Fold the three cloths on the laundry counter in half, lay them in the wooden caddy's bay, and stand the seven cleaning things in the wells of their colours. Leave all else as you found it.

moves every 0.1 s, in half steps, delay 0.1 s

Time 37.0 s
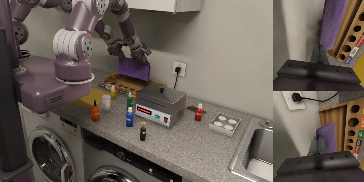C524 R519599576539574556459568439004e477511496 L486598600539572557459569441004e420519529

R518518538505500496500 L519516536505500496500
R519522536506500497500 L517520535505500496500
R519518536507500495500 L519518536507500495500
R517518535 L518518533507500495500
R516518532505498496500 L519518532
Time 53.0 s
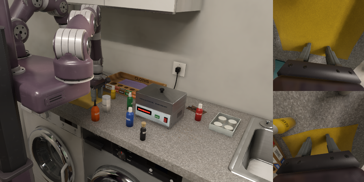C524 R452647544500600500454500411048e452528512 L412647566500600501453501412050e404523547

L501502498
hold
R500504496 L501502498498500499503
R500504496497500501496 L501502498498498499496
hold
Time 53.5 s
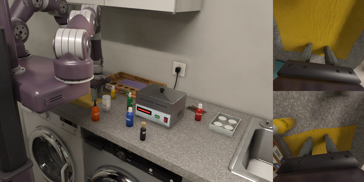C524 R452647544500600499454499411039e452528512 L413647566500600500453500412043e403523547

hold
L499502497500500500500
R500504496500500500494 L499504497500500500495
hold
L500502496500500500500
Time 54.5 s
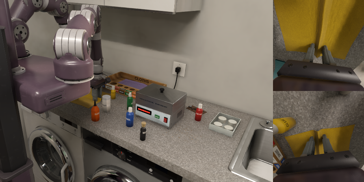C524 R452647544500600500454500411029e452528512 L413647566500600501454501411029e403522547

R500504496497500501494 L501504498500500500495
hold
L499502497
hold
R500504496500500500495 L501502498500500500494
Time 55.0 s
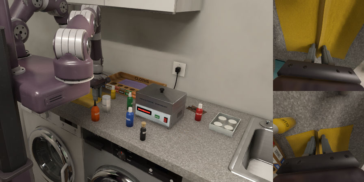C524 R452647544500600499454499411023e452528512 L413647566500600501453501411024e404522547

L501504498
hold
hold
R501504494499500502495 L499502497500500500496
hold
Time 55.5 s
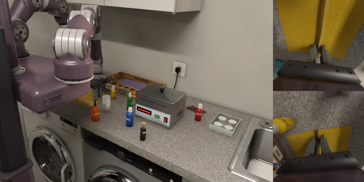C524 R452647544500600499454499411013e452528512 L413647566500600501453501412014e404522547

hold
hold
R500504496500500500496 L502504497500500500495
hold
hold
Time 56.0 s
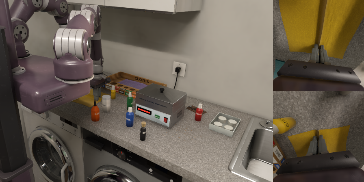C524 R452647544500600500454500411009e452528512 L413647566500600501453501412008e404522547

L499502497
R500504496499500502497 L499502497498500499497
hold
R500504496500500500505 L499504497500500500505
hold
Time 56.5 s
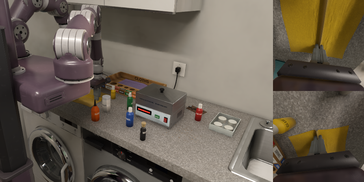C524 R452647544500600499454499411006e452528512 L413647566500600501453501412005e404522547

R500504496500500500495 L500504496500500500495
hold
L501502498
hold
hold
hold
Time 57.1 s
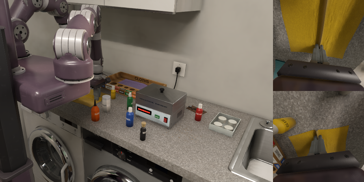C524 R452647544500600500454500411002e452528512 L413647566500600501453501412003e404522547

L499504497
hold
R500506496
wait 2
R500500496 L501498498
R500492496 L501490498
R500480496 L501478498
R499468497 L500468496
R499462497 L499460495
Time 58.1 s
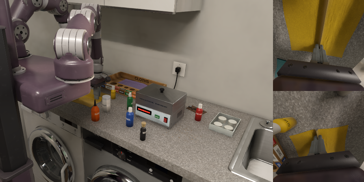C524 R452643544500600499454499411002e452525511 L413642566500600501453501412003e403519546

R500460496 L500458496
R501456498497498501500 L501456498
R501458498 L501458498
R501458498 L501456498500498500500
R499458497 L499458497
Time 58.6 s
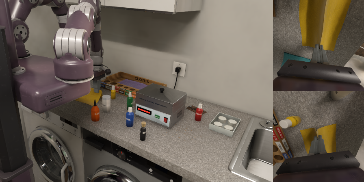C524 R452632544499600498455498411002e452516509 L413631566501600501454501411003e401510543

R499458497 L499458497
R499460497 L501460498
R501460498 L502460497
R501460498 L501460498
R503460499504500498500 L501460498504500498500
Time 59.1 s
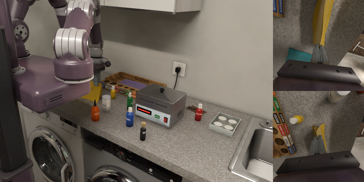C524 R452623544500600498455498411002e452508505 L413622566501600501454501411003e399501538

R504460500509500496500 L504458500507500495500
R508458502513500494500 L508456502510500494500
R511454504514502492500 L512454507513502494500
R514452508514502492500 L515454511516502493500
R517452510514502492500 L518454513516502493500
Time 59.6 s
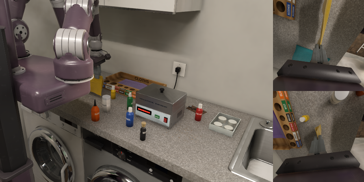C524 R454612546505599509454510412002e451498499 L415611567506599511453512412003e396492531

R522456510514502492500 L522454515514502492500
R525458512514502492500 L524456514514502492500
R527460513514502492500 L526462515516500493500
R527464513515502490500 L526466515516500493500
R527472513517500491500 L528472516514502492500
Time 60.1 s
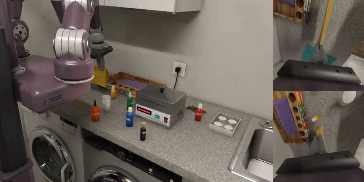C524 R460601550513597522454526415002e452491494 L422599572514596525454528416003e395487524

R527478513517500491500 L528478516514502492500
R529484514514502492500 L528486516514502492500
R531490513511504493500 L529490517513502494500
R536492514511504493500 L534492517513502494500
R539494513511502493500 L538492517513502494500
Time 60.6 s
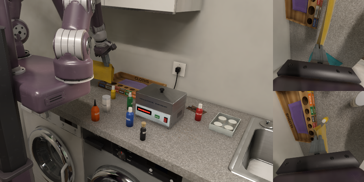C524 R467598554518593532455537419002e455490492 L429597577520592534455539420003e396487523

R543492513512502491500 L541492517513502494500
R548492514512504491500 L543494518511502493500
R549492515511504493500 L545494519511502493500
R550494517511504493500 L546496520512502495500
R550494517511504493500 L548494521512502495500
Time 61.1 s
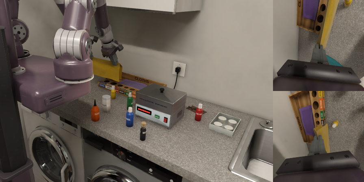C524 R479597558524588540455547424002e459492492 L441596582526587542456549425003e398494520

R550494517511504493500 L547494522513502494500
R550492517512502491500 L546494524511502493500
R549494519512502491500 L546496524511502493500
R548496521511504493500 L546498524510502494500
R550500522508504493500 L545500526509502496500
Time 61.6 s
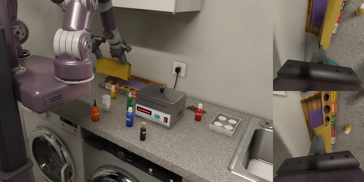C524 R491597563530583548457556430002e464496491 L454595588531581549457558431003e401503519

R550502522507502495500 L545502526509502496500
R552504523507502495500 L547506527509502496500
R552508523508502493500 L548508530509502496500
R553510524508504493500 L548512530507502495500
R552512525508504493500 L545512530507502495500
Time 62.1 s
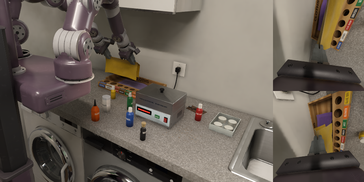C524 R505599570534578553458563435002e470504493 L468598596536577553458564436003e407513523

R550512526508502493500 L544514532507500495500
R546514529507502492500 L541514533509500496500
R541512528507504495500 L537514533509502496500
R539512529507504495500 L533512535507502495500
R536514530506502494500 L530512536507500495500
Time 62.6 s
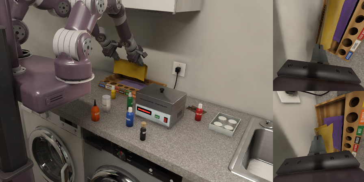C524 R514603578537574556459568439002e475514497 L479601604539572557460569440003e414523528

R533514531505502496500 L528514535506500497500
R531514530505502496500 L527516534506500497500
R531516530505500496500 L527516534506500497500
R531518527505500496500 L525518533
R531518527506502497500 L525518533505500499500
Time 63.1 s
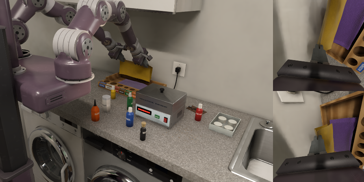C524 R523608586540570559461571441002e479523502 L487606612542569560461573443003e419533533

R530518529505502496500 L523520532506500497500
R530520529505502496500 L523518532506500497500
R527520525505502496500 L522520531
R524518523505502496500 L520518530504500498500e518542522
R521516519 L516516525505500496500e512542519
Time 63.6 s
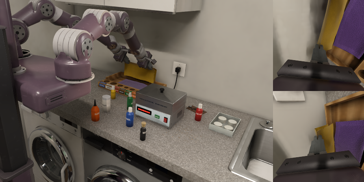C524 R530613594542567561463574444002e483534506 L494611620543566562463575446003e424544539

R515512513504500498500 L511512518e511530513
R512508507 L505508512503498499500e508526509
R506504501 Le504520505
L496498502
L494500499
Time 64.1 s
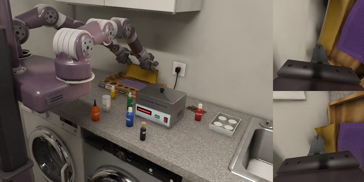C524 R532615597542566562463575445002e484539507 L497613623544564563464577447003e426548541

hold
hold
R500498493
L494500499502500501500
hold
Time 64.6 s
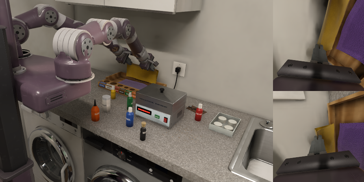C524 R532615597542566562464575445002e484540507 L497613623544564563464577447003e426549540

hold
hold
R499500495501502498500 L494502499
R498502492 L492506498
R496506491 L491512495
R494510487501502498500 L491516492
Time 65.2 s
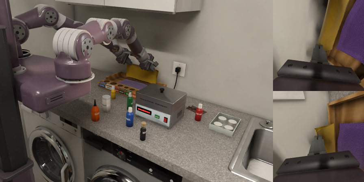C524 R532616597543565563463576446002e484540507 L497615623544564563464577447003e426550540

R491512483e495508497 L490518490e499516495
R489512482 L486516488e498508496
R487512479 L483516481
R484514475497500501500 L481516477499498502500
R484514472 L479514476498498503500
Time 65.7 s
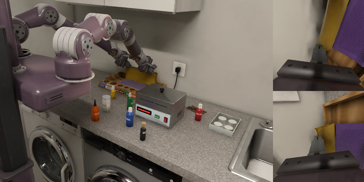C524 R530620593543565562463576446002e482541505 L495619620544564563464577447003e424552538

R484514472497500501500 L479514476498500503500
R484514475497502501500 L480516475498500503500
R484516475497502501500 L481518477
R484518475497500501500 L481518477496498502500
R486518476496500502500 L481520477496500502500
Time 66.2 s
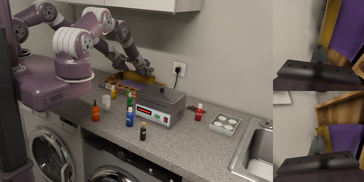C524 R526624588542568560462574444002e480542502 L490623614543566562462575446003e421553534

R486518476 L481518477496500502500
R486520476496502502500 L482520478496500502500
R485520478 L481522480495498504500
R487522479496500502500 L483524481
R488524481496500502500 L485524482498500503500
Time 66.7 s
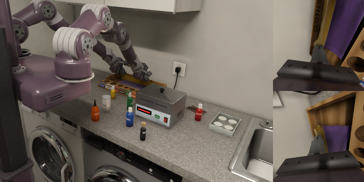C524 R522630582541570558461571442002e478544500 L487629609541569559461572443003e419554532

R489524482496500502500 L484526484498500503500
R491526483496500502500 L486526485495500504500
R491526483496500502500 L487526486
R493524484496502502500 L489524487496500502500
R494522487 L490522490e508502507
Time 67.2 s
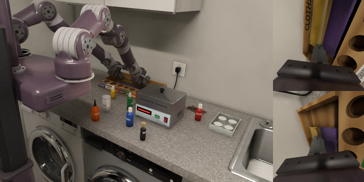C524 R519637579539573556459568439002e478547500 L484636605540572557459569441003e419557531

R494518490497500501500 L492516493498498503500
R498512492 L494510494
L495506497499500502500
R500500496 L497502498
hold
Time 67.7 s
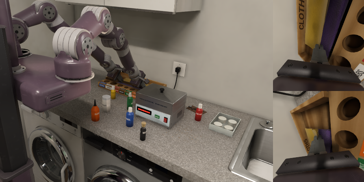C524 R519640578538574555458567438002e478549500 L483639604538574556458568440003e420556532

hold
hold
R498500492 L494498494
R494498487 L491498488
R492498486498500499500 L490496485
R491496488 L491494488
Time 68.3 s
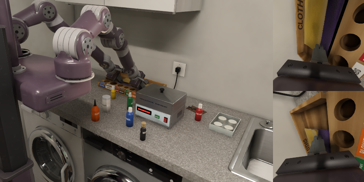C524 R518640576538575555458567438002e477548499 L482639602538574556458568440003e419556530

R494498490 L493496492
hold
hold
hold
R500496500500500500510 L498498499500498500510
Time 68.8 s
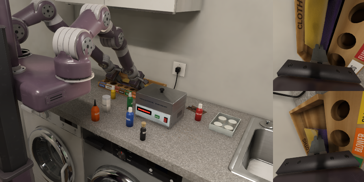C524 R517640575538575554459566438002e477548498 L482639602538574556458568440003e418556530

R502494501 L500496500
R502492501501502503500 L500494500500500500500
R500492500501502503504 L500492500500500500504
R499492497 L499490497
R497490494 L497492494
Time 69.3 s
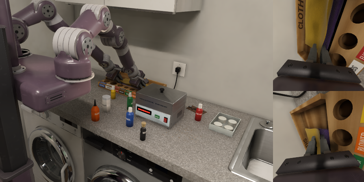C524 R518639576538575554457566438016e477546499 L482638602538574556458567439017e418555530

R493488489 L493490489
R490486485500500500505 L490486485500500500505
R488480481 L488478481
R485476478 L485476478
R483472474 L483474474
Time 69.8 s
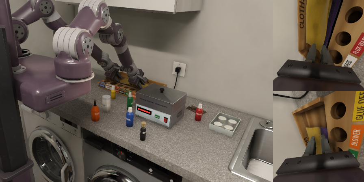C524 R515635573538575554457566438021e475542496 L479634599538574556458567439022e416551527

R481472473500500500506 L481472473497500501506
R478472474495500504500 L479472472494500503500
R478472474489500507500 L478470474489500507500
R477468473486500508500 L477470473488502509500
R475468472486500508506 L475466472488502509506
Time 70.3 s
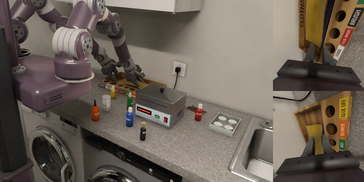C524 R510628566535579550455561435027e474530494 L474627592535578551455562435028e414538525

R473464471485500510500 L473464471485500510500
R472462468485500510500 L471460470485500510500
R469460466485500510500 L470458469485500510500
R468458468485500510506 L470456469485500510506
R466456467485502510500 L468452468485500510500
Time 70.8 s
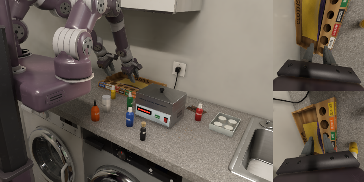C524 R503618559528587540450549428039e473511498 L467617585529587541451550429040e415518527

R464454463485502510500 L466450467485500510500
R463454460485500510500e495464501 L464450466485500510500e502418508
R462454462485500510500 L465450468488500509500
R471470474491500508500 L478468478492500507500
R485490487495500504503 L492488491495500504503
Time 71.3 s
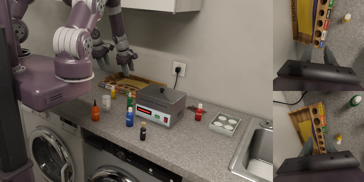C524 R495606551522593530447537424039e470496495 L459605577522592531447538424042e413500527

L499498497
R500500500
hold
hold
hold
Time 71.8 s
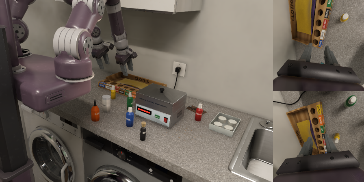C524 R495607552522593529446536424042e470496495 L459606578521593531447538424043e414500527

hold
hold
R498500499 L498500499
hold
R498498496 L497498498
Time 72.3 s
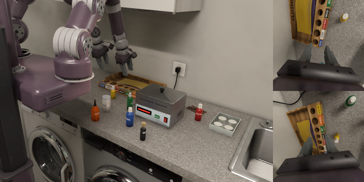C524 R494607552522593529446536424042e470497495 L459606578521593531447538424043e414500527

hold
hold
hold
B493506500
B483515500
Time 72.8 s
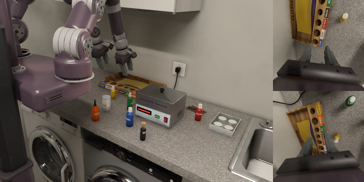C524 R494607551521593529446536424042e469496495 L459606578521593531447537424043e412500527

B476521500
B477519500
B487511500
B496510500
B501518500
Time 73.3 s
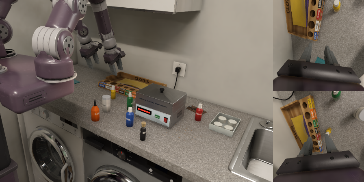C524 R480605548522593530447537424042e458497493 L444605574522592531447538424043e401500524

L517506507 B500533499
B500546499
B498556500
B498562501
B498562500
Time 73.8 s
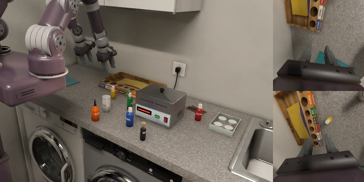C524 R461606562522593529447536424042e437496506 L426605589522593531447538424043e381500538

B499557500
B499549499
B499537500
B499523500
hold
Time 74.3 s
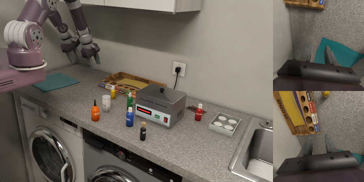C524 R442607576522593529446536424042e419496519 L407606602522593531447538424043e362500550

hold
hold
hold
hold
hold
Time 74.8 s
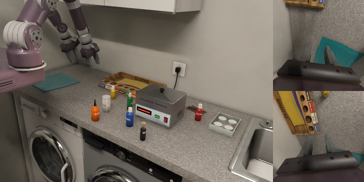C524 R444607574521593529446536424042e419496519 L408606601521593531447537424043e362500550

R494498499
hold
hold
hold
R488500500 L490500501
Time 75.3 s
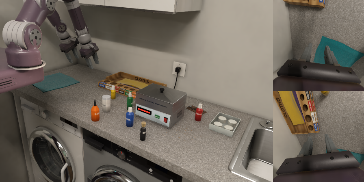C524 R443607575522593529446536424042e418496519 L408606601521593531447538424043e362500550

R475502504497500501500 L475502507497502501500
R458504508496502502500 L458504513496502502500
R445506512495502504503 L448506518495502504503
R435510513494502506500 L439508522494502506500
R429512515492502507500 L433510524492504507500
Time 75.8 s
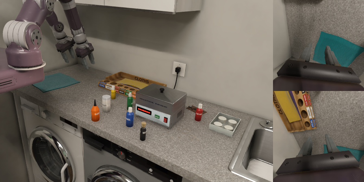C524 R432608578520595526444532423045e413498522 L397607605519594527445534424046e358499555

R429514515492504507500 L431512523492504507500
R432516514493504508503 L434514522493504505503
R435516513493502508500 L438514520494504506500
R439514513493502508500 L441516519493504508500
R443516511493502508500 L444516516493504508500
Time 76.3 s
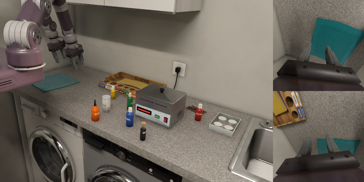C524 R415612582515597518440524423048e404504526 L380611612515597520440525424049e351501562

R446520510493502508503 L447518516493504505503
R448520510494504506500 L450518515493502505500
R449518508494504506500 L453518514493502508500
R455518506493502508500 L456518512493504508500
R459520507492502507500 L462518510494504506500
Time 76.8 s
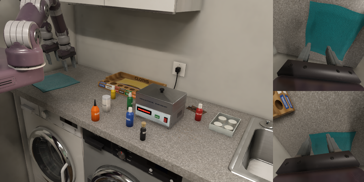C524 R401618586510599511437514424051e398511530 L366617617510599512436516425052e345505569

R465522505493502508500 L465520508494504506500
R466522503494502506503 L467520509494502506503
R467522504495502504500 L470522508494502506500
R470524504495502504500 L473524507495502504500
R473526503497502505500 L474526506495502504500
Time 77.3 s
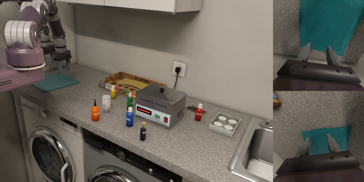C524 R393624588506600505435508424054e394520534 L359623620506600507434509425055e342511574

R473528503497502505500 L475526504497502505500
R476528502497500505500 L477528503497500505500
R478530501497500505500 L479530504498500503500
R480532502496502502500 L482532503496502502500
R481532501496502502500 L485530503496502502500
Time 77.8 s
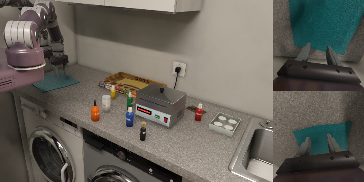C524 R386634589503600501434502425054e391530536 L353632622503600502433504426055e340519578

R485530498498500503500 L487528502498500503500
R490526497498500503500 L489526498498500503500
R495520497 L495520497
R497512498499502502500 L498514496499502502500
R499506497
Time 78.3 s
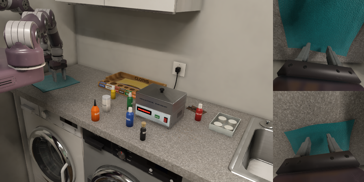C524 R384639590501600499433500426054e390537537 L351638622501600501433501426055e340525581

L499500497
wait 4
L502496497
hold
hold
hold
R500510496 L496510495
